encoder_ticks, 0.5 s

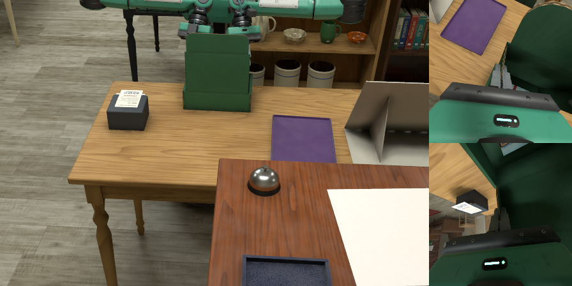R joints 93 18 -94 120 -127 100 110, 538 -8 176, 64 -11 -76, 17 99 0, 2. L joints 90 44 -92 134 50 -102 106, 523 187 174, 61 22 -76, 34 -94 0, 2. Torso joints 563. Base. Camera 2074 331 954, -80 -13 -58, -16 99 0
3110,2248,975,3409,602,3188,3295,2,3074,2543,1004,3571,2618,890,3258,2,563,0,0,2048

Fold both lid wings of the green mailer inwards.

3120,2364,959,3488,569,3007,3085,35,3070,2685,1006,3624,2599,1104,3000,35,563,0,0,2048
